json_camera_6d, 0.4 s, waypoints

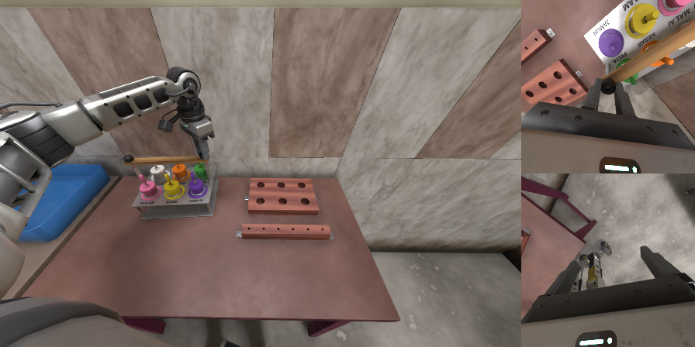R 449 193 215, 0 73 68, 81 40 -43, 110. L -184 -64 556, 0 73 68, -72 -47 51, 24. Base. Camera 1340, 0 -73 -68
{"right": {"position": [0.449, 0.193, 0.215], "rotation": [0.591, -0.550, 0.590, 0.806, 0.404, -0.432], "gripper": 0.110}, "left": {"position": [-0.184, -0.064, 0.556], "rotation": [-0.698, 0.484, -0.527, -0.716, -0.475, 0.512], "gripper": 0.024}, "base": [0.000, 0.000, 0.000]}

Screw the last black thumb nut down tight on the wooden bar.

{"right": {"position": [0.449, 0.193, 0.215], "rotation": [0.592, -0.550, 0.590, 0.806, 0.404, -0.432], "gripper": 0.110}, "left": {"position": [-0.184, -0.064, 0.556], "rotation": [-0.999, -0.032, 0.030, 0.043, -0.679, 0.732], "gripper": 0.013}, "base": [0.000, 0.000, 0.000]}
